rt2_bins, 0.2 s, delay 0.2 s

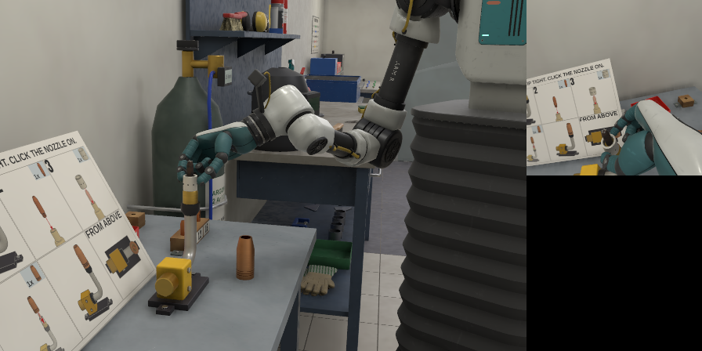R 481 -379 1016, 76 13 -64, 17 -99 0, 15, tips 15 25 124, 15 68 125, 7 44 74, -10 40 66, -21 39 60. Base. Camera 1182 364 1256, -75 -62 -23, -64 77 2

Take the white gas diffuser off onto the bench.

0 128 128 128 128 128 128 237 128 131 128 127 130 128 128 128 128 128 128 128 128 128 128 128 128 128
